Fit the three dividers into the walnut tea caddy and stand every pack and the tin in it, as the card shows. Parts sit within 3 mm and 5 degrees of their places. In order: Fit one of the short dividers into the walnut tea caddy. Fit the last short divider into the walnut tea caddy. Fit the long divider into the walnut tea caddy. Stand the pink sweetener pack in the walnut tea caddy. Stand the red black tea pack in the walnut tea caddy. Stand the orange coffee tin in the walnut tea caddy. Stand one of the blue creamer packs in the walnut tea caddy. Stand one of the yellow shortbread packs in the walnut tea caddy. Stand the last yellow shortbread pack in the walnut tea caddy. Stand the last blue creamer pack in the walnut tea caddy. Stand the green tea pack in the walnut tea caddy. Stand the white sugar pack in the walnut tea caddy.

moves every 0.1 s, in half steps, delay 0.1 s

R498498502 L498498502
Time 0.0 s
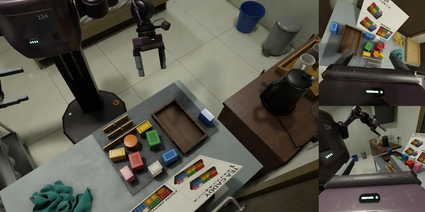C561 R383660362593507537536511408110e260630389 L498660376518573434434459437110e494624494

R498494502 L498494502
R498484502e500486498 L498484502e502484498
R498470502e500470498 L500470502e500468500
R498458502e500462500 L498456502e502462498
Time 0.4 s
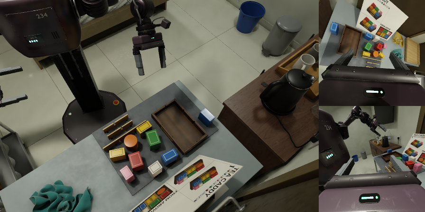C561 R383658362592507537537511408110e260629389 L498657376518573434434459437110e494623494

R498454502e500464502 L498452502e505466495
R498458502e500468500 L498460502e505468495
R500460502e500464498 L498462502e502462498
R500462502e502462498 L498462502e500460500
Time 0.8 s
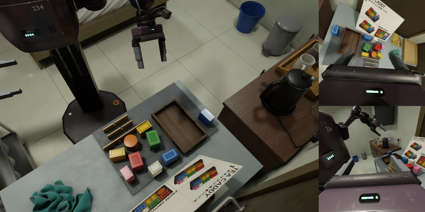C561 R383648362592507537537511408110e260620390 L498648376518573434434459437110e495615494

R498464502e500466498 L500464502e502464498
R498462502e500466498 L498462502e502462498
R498458502e500460498 L498456502e502458500
R498456502e500456500 L498454502e502456498
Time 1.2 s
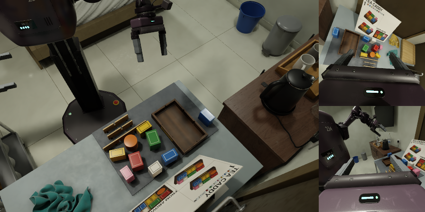C561 R384640362592507537537511408110e260612389 L498640376518573434434459437110e495606494

R498460502e500460498 L498460502e502460498
R498466502e501464496 L498468502e500460500
R498476502e501472496 L498476502e498464502
Le498482502
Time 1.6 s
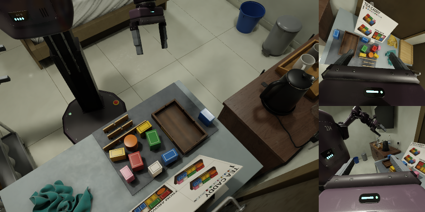C561 R383632362592507537537511408110e260602389 L498631376518573434434459437110e495597494

hold
hold
hold
hold
B501499500
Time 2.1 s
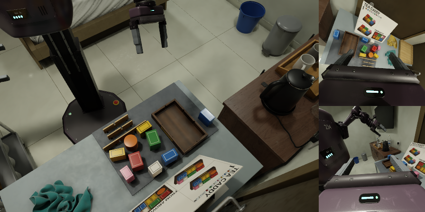C561 R383631362592507537536511408110e260601389 L498631376518573434434459437110e494595494

B508492500
B519482500
B527475500
B527475500
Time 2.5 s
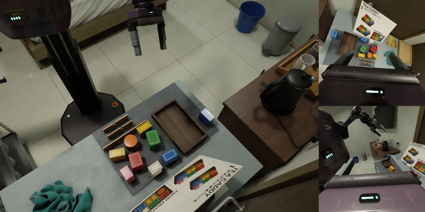C561 R381631358592507537537511408110e258601384 L496631372517573434434459437110e492595489

B520481500
hold
hold
hold
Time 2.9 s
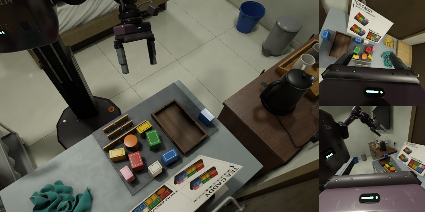C561 R374632343593506537536512408110e252601374 L489631358518574435433460437110e486595479

hold
hold
hold
hold
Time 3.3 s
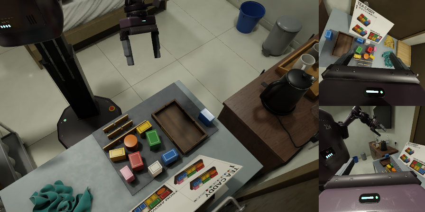C561 R377631349592507537537511408110e253601374 L492631363517573434434459437110e487595480

hold
hold
hold
L500508508500502500460e512522489
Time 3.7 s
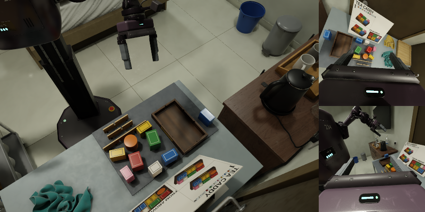C561 R376631347592507537537511408110e253601374 L491631361518573434434460437110e487595479

L496516499500506500460e519544484
L493518495500506500460e519554486
R499500496e500502498 L494518499502506498500e518564480
Re498500498 L491516504502506498500e521572473
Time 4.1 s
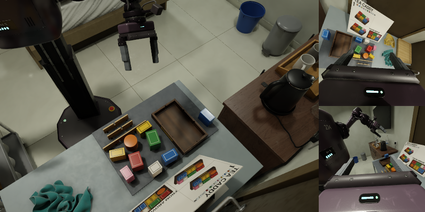C561 R376631347592507537537511408110e253601374 L490635361515573434431460439104e490602478

L491516504502508498460e518574470
L491520504502510498460e512572469
L491524504502510498460e506568468
L490524500502510498460e501558475
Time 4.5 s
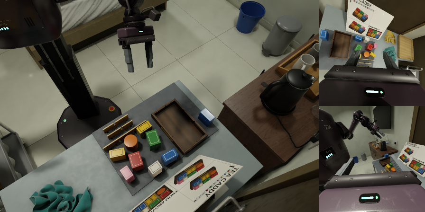C561 R376631347592507537537511408110e253601374 L488639362512574434427462444064e493619472

L488524501502512498464e495542487
L488522501502512498500e493528497
L488526502502512498500e490528500
L482542504501520494500e479534508
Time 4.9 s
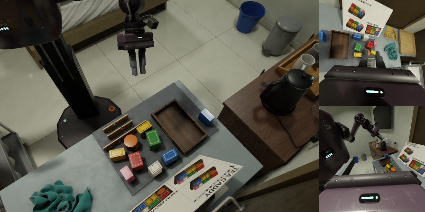C561 R376631347592507537536511408110e253601374 L486645361508574434421464450021e492629469

L474562503500530492500e468524531
L470572504500534492500e466498544
L473570506502536491500e478476541
L475568505500536492500
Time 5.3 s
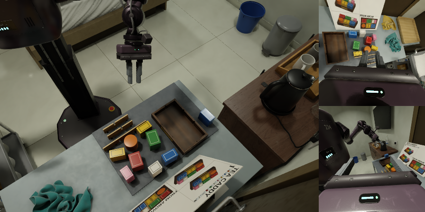C561 R376631347592507537537511408110e253601374 L481659361497575434410469469021e486633474

L476566503498536490500
L476564503498536490500
L474564503500536490500e502496500
L476564503498536490500e507496494
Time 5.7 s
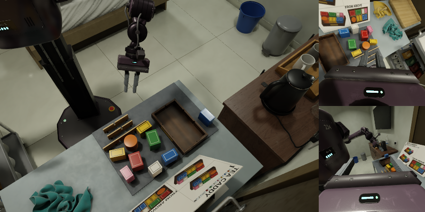C561 R376631347592507537537511408110e253601374 L476674362484576437403476495021e483630479

L476562503496536493500e512490491
L477562505498536492500e525474484
L477562505496536491500e538450476
L477564505496536491500e545442464
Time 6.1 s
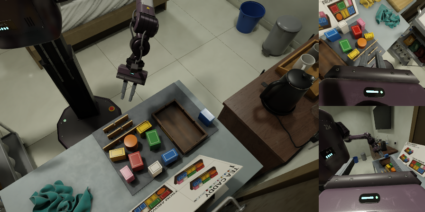C561 R376631347592507537536511408110e253601374 L470688362472576442404483523021e486627477

L474566503494536491500e548446449
L474566501494536493500e551448434
L474568503494536493500e549458420
L472572504492536493500e544466409
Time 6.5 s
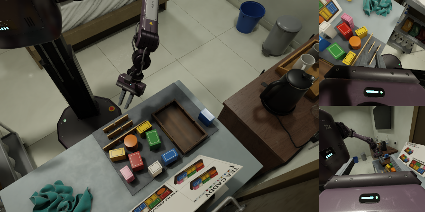C561 R376631347593507537536511408110e253601374 L465703362461576448414490549021e497615466

L472574504492534493500e538476398
L470576504492534493500e528492392
Re500506498 L470578504493534495500e518514400
L474566503493528497500e506528423
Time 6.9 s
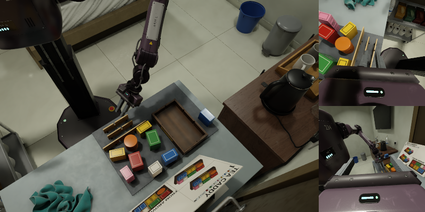C561 R376631347593507537536511408110e253601374 L459721362452576456430497571021e506610444

L478550505495520497500e501526449
L489526504e499518476
hold
L498498502500500500500
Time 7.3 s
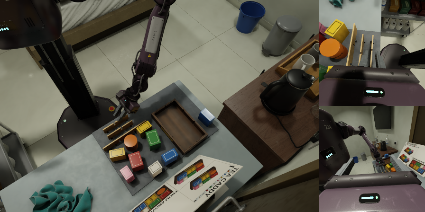C561 R376631347592507537536511408110e253601374 L455730362448575460439500579021e507615432

L498498502
L500502500
L495514497
L489526494e497522476
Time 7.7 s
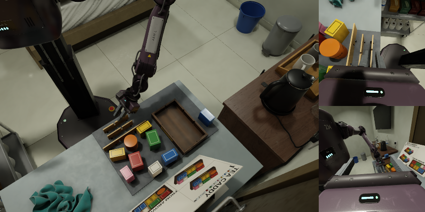C561 R376631347592507537537511408110e253601374 L455731362448575460439500579021e507615432

L486540491e494534473
L483548487e491540467
L485538489
L489524494
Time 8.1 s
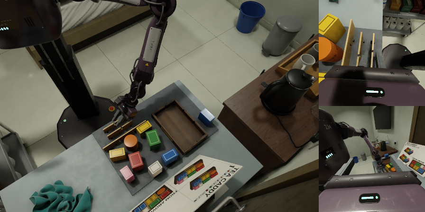C561 R376631347592507537536511408110e253601374 L452740359447575460439500580021e505622426

L493512497
hold
hold
hold
hold
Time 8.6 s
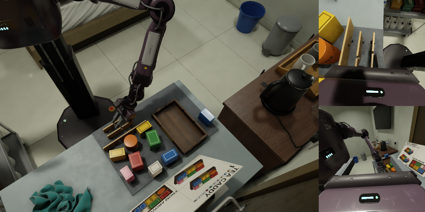C561 R376631347592507537537511408110e253601374 L451742359448575460439500579021e505625423

L500498502500500500479
hold
hold
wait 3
L500498500
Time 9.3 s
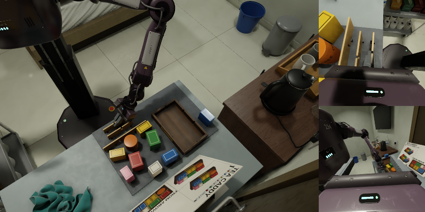C561 R376631347592507537537511408110e253601374 L451742359448575460439500579004e505625423

L500480500
L502458500
L506436501500496498500
L509422504500490500500
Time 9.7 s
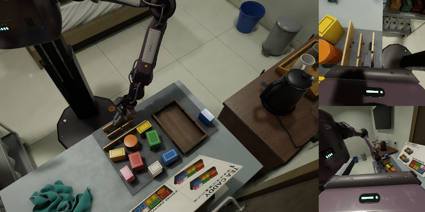C561 R376631347592507537537511408110e253601374 L451738358448575460439500579004e505622426

L519430502500478500500
L528448498500464500500
L536464496500458500500
L542476495500458500500
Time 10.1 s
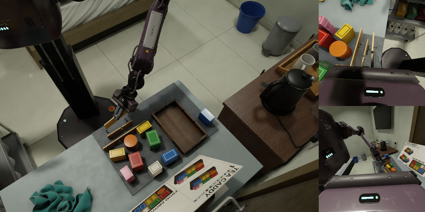C561 R376631347592507537537511408110e253601374 L456723358456576452427500568004e506614439

L544482495500458500500
L542486497500458500500
L543490499500456500500
L543494499500456500500
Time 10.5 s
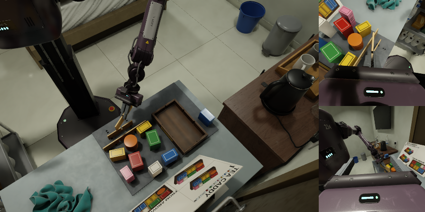C561 R376631347592507537537511408110e253601374 L465719357473576441409500541004e505611446

L540496498500458500500
L540498498500458500500
L540498498502458498500
L538498498502458498500
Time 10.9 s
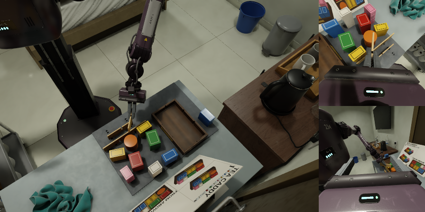C561 R376631347592507537537511408110e253601374 L475718357494576435400499509004e505610448

L538498498500458500500
L538500498500458500500
L538500498500458500500
L537498500500458500500
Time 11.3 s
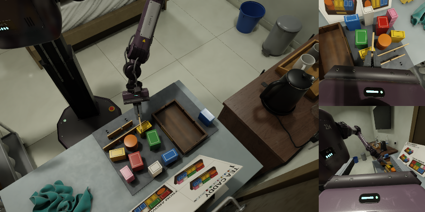C561 R376631347592507537537511408110e253601374 L484718356515577437403500476004e505612446

L537498500500458500500
L536498498502456500500
L538498498502456500500
L537498500500458500500e503508465
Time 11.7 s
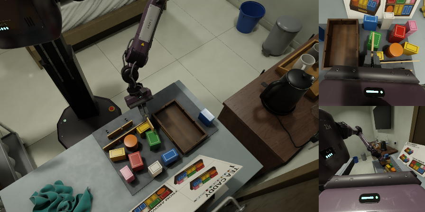C561 R376631347592507537537511408110e253601374 L492718355534577446416499446004e506613442

L537500500500458500500
L536498498502458500500
L535500501502458502500
L537500502500456500500
